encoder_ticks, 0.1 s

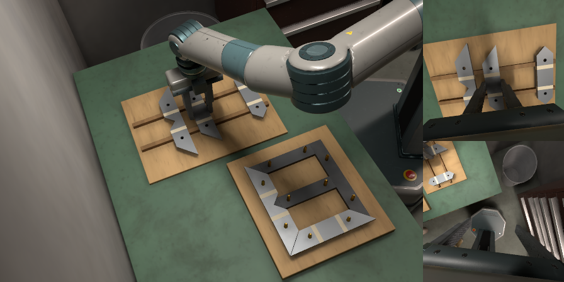R joints 108 19 -73 128 -62 97 -67, 361 -35 293, 0 0 -100, 0 -100 0, 128. L joints 102 50 -119 94 -83 70 -21, 631 367 35, 0 0 -100, -88 -47 0, 43. Torso joints 644. Base. Camera 448 1058 998, 12 -52 -84, -99 -12 -7
3282,2270,1219,3508,1345,3147,1287,128,3209,2616,699,3116,1098,2849,1808,43,644,0,0,2048

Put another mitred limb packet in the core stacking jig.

3283,2270,1220,3509,1346,3147,1289,128,3243,2627,710,3130,1116,2885,1835,32,644,0,0,2048
